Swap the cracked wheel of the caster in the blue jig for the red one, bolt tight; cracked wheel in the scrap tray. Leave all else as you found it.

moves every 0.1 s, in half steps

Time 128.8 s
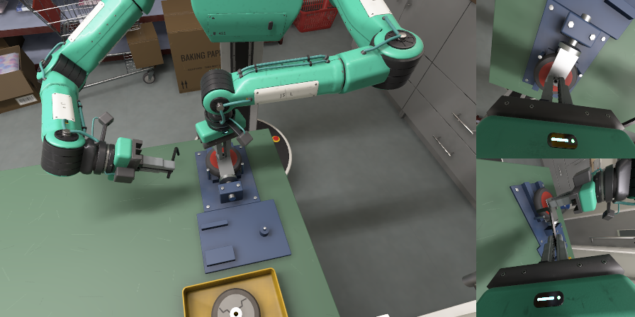C553 R461635345586548518550413496005e375625418 L487650367500600500406500465011e579587383

L500498500500608500500
L500498500500608500500
L500498500500608502500e502492500
L500498500500606502500
L500498500500608502500
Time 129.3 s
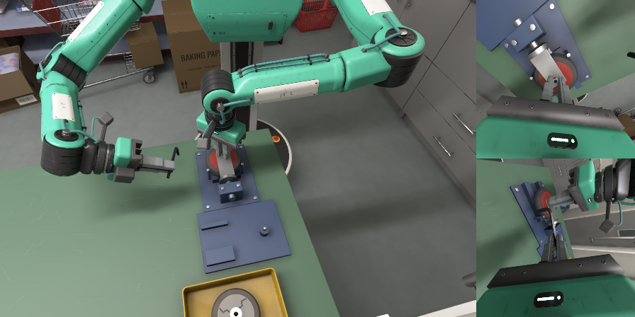C553 R461635345586548518550413496005e375625418 L487650367500600500420500560011e579586383

L500498500500608502500
L500498500500584502500e500496500
L500496500500542500500
hold
hold
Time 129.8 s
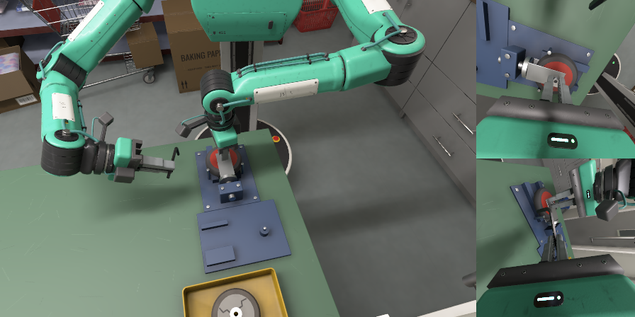C553 R461635345586548518550413496005e375625418 L487650367500600501467500594011e579585383

L500496500498498502500
hold
hold
L500496500500498500511
hold
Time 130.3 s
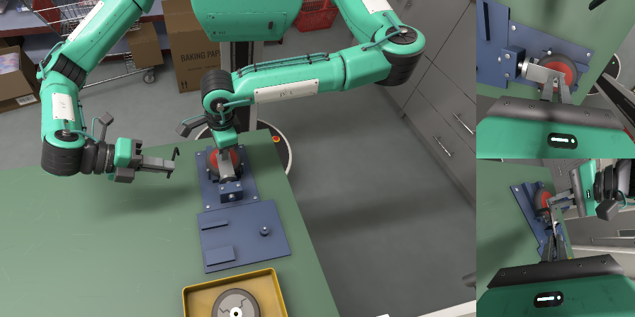C553 R461635345586548518550413496005e375625418 L487650367500600500467500594011e579585383

hold
L502498502498500502500
L504498504498478502500
L504500504500436500500
L502500502500408500500e498506500
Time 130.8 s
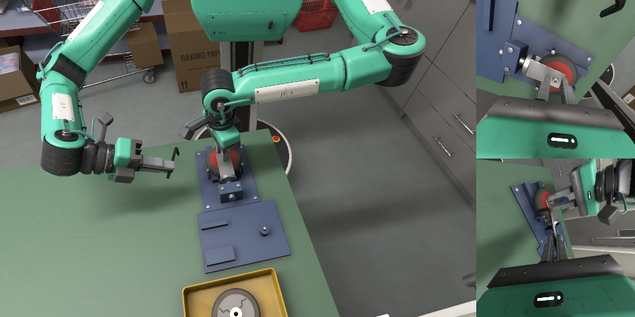C553 R461635345586548518550413496005e375625418 L487650367499600500447499585022e579585383

L500498502498400500500
L502496502498398500500
L502498502500398500500e498508500
L502498502500398500500
L502498502498398500500
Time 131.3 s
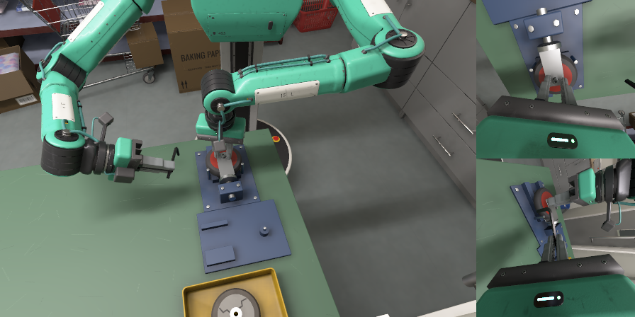C553 R461635345586548518550413496005e375625418 L487650366499600500400499507022e579587383

L502498502498398500500e498504500
L502500504500398500500
L500498504500398500500
L502498502500398500500
L502498502500398500500e498506500
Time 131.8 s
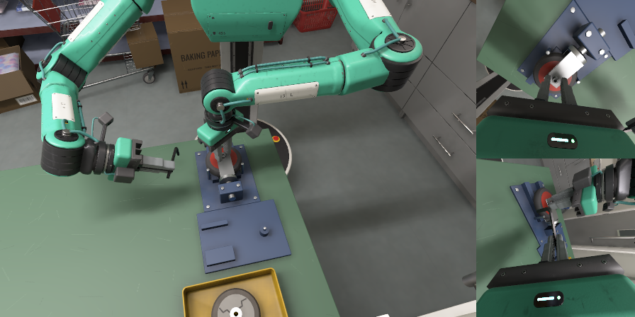C553 R461635345586548518550413496005e375625418 L487650367499600500437500422022e580589384

L502498502498400500500
L500498502498398500500
L500498502500398500500e496508500
L502498502500398500500
L502498504500398500500
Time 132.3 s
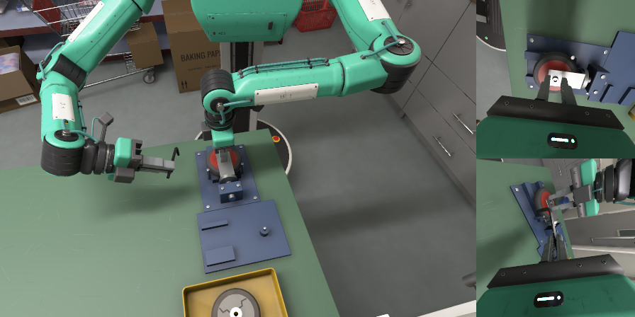C553 R461635345586548518550413496005e375625418 L487650366499600500526500403022e579590384

L502500504500398500500
L502500502500398500500e496508500
L502498502498398500500
L502496502498400500500
L502498502500422500500
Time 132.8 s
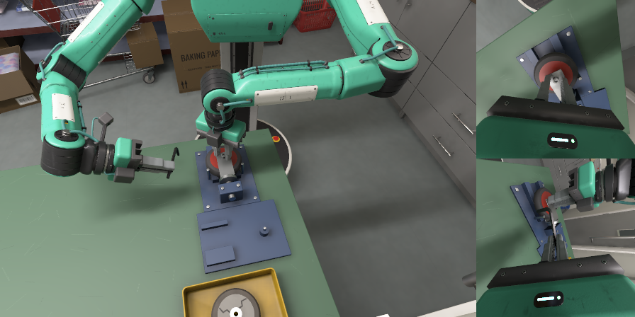C553 R461635345586548518550413496005e375625418 L487650367499600500594500465022e580593384

L502500502500460500500
hold
hold
L502498504500502500478
hold
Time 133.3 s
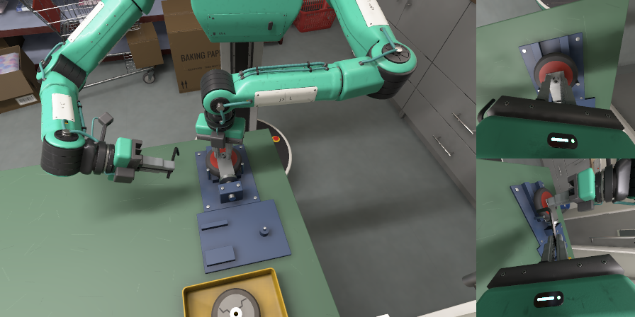C553 R461635345586548518550413496005e375625418 L487650367500600500598500482012e580594384

hold
L500498502
L500498502500524500500
L500498502500568500500
L500498502500598502500e500486498
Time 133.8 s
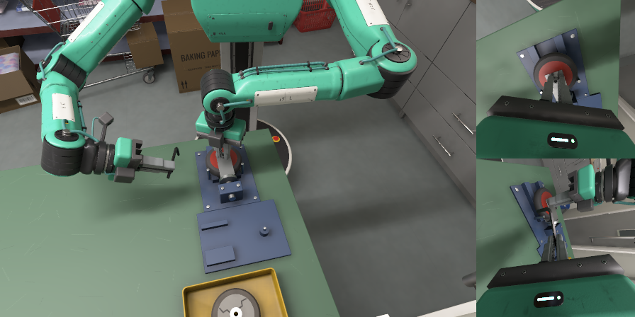C553 R461635345586548518550413496005e375625418 L487650367500600500591500460011e579594384

L500498502502608502500
L502498502500610500500
L502498502500608500500
L502498502500608500500e498486498
L502498502500610500500
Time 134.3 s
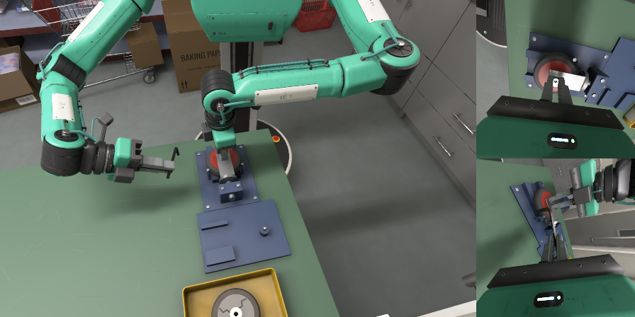C553 R461635345586548518550413496005e375625418 L487650367499600500514500401011e580590384

L502498502500610500500
L502498502500608500500
L502498500500610500500e496490498
L502498500502610500500
L502498500500610500500
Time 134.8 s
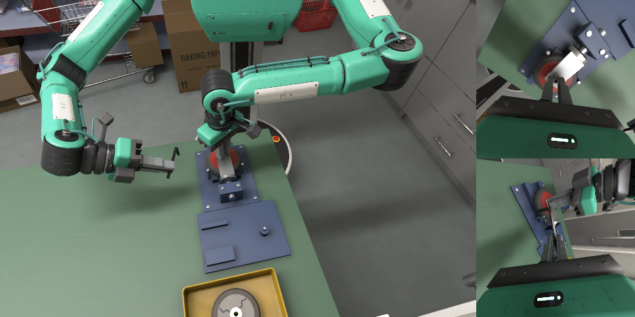C553 R461635345586548518550413496005e375625418 L487650367500600500422500437011e579588383

L502498500500608500500
L500498500500610500500e496488498
L500498500500610502500
L500498500500610502500
L500498500500608500500
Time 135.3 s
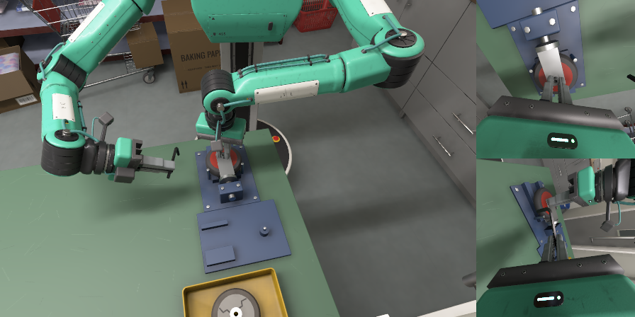C553 R461635345586548518550413496005e375625418 L488650367500600500406500533011e579586383

L500498500500610500500e500492500
L500498500500610502500
L500498500500586502500
L500496500500542502500
hold
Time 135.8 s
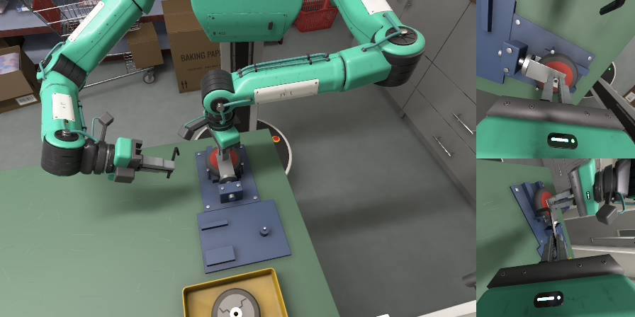C553 R461635345586548518550413496005e375625418 L488650367500600500458500591011e579585383

hold
L500496500498498500511
hold
hold
L502500502500500502500
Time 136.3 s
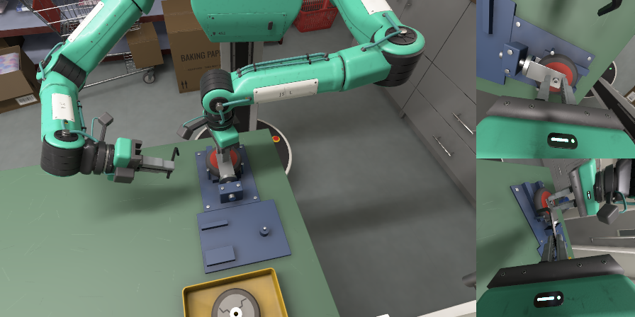C553 R461635345586548518549413496005e375625418 L487650366500600500458500591022e579585383

L502496504500500502540
L502484504500500500540
L502468502498500500524
L504454506492500504500
R506498504 L509448514486500509500e524468503
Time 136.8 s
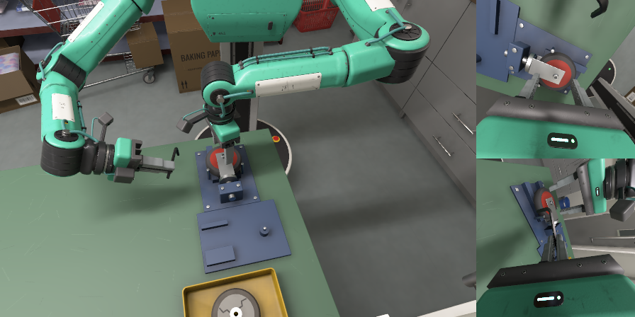C553 R461635345586548518549413496005e375625418 L487644367498600497458502591066e581582383

R524498507 L511458519479500513500
R547498512 L513470521471500516500
R575500518 L515474523469500518500
R593502523 L515474525469500518500
R595504523500498500500 L515472525469500518500
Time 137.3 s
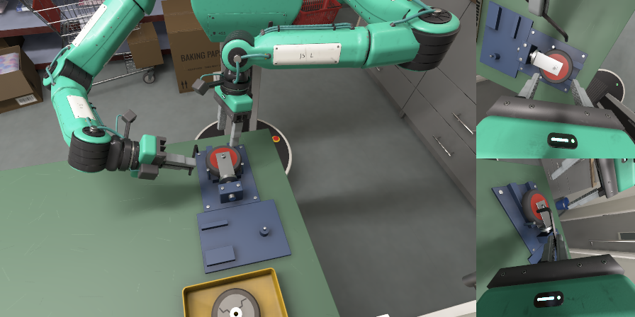C553 R475636348586548518550413496005e380628415 L491635372484595473457518588066e593577386

R583504522 L515472525469500518500
R557510515 L513476523475500515500
R528516509 L509480520479500511500
R510514503 L505484514484500509500
R502510502 L505490510490500505500
